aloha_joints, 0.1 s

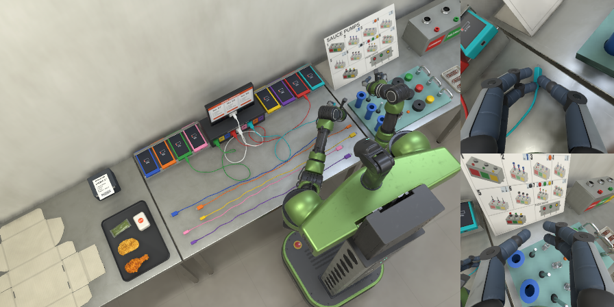R joints 37 19 138 41 -109 81, 525 -473 999, 68 -51 -53, -43 -86 27, 20, tips 0 -19 145, 12 17 146, -12 18 146. L joints -46 35 73 27 -75 62, 582 -326 784, 65 -38 -66, -72 -59 -37, 3, tips 0 9 145, 12 -16 146, -12 -7 143. Torso joints 433. Base. Camera -233 523 2608, 42 -13 -90, -47 -88 -10
[-0.802, 0.612, 1.272, 0.468, -1.317, 1.080, 0.02, 0.000, 0.009, 0.145, 0.012, -0.016, 0.146, -0.012, -0.007, 0.143, 0.652, 0.340, 2.413, 0.711, -1.906, 1.420, 0.16, 0.000, -0.019, 0.145, 0.012, 0.017, 0.146, -0.012, 0.018, 0.146, 0.433, 0.000, 0.000, 0.000]

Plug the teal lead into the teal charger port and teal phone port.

[-0.801, 0.613, 1.285, 0.467, -1.328, 1.085, 0.00, 0.000, -0.002, 0.140, 0.012, -0.016, 0.146, -0.012, 0.019, 0.124, 0.651, 0.340, 2.413, 0.711, -1.906, 1.420, 0.15, 0.000, -0.020, 0.146, 0.012, 0.017, 0.146, -0.012, 0.017, 0.146, 0.433, 0.000, 0.000, 0.000]
